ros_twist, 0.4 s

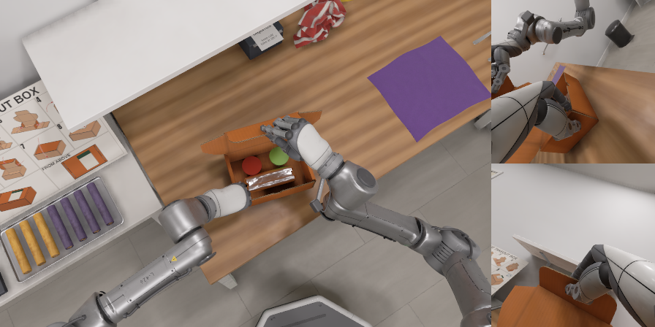R 645 2 243, 70 56 -45, 43 17 88, 0, tips 17 43 133, 19 57 136, 7 48 67, -11 47 60. L 562 107 55, 37 -13 -92, 0 99 -14, 0, tips 17 -43 134, 20 -62 136, 7 -48 68, -12 -47 60. Base. Camera 282 128 1136, 32 -6 -95, -27 -96 -3

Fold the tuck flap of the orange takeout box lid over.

right_twist: {linear: {x: -0.017, y: -0.002, z: -0.055}, angular: {x: 0.16, y: -0.39, z: 0.01}}
right_gripper: {position: 0.000}
right_thumb: {thumb_x: 0.000, thumb_y: 0.000, thumb_z: 0.000}
right_index: {index_x: 0.000, index_y: 0.000, index_z: 0.000}
right_middle: {middle_x: 0.000, middle_y: 0.000, middle_z: 0.000}
right_ring: {ring_x: 0.000, ring_y: 0.000, ring_z: 0.000}
left_twist: {linear: {x: 0.001, y: 0.000, z: -0.001}, angular: {x: 0.00, y: 0.00, z: 0.00}}
left_gripper: {position: 0.000}
left_thumb: {thumb_x: 0.005, thumb_y: 0.000, thumb_z: 0.000}
left_index: {index_x: 0.000, index_y: -0.007, index_z: 0.005}
left_middle: {middle_x: 0.000, middle_y: 0.000, middle_z: 0.000}
left_ring: {ring_x: 0.000, ring_y: 0.000, ring_z: 0.000}
cmd_vel: {linear: {x: 0.000, y: 0.000}, angular: {z: 0.000}}
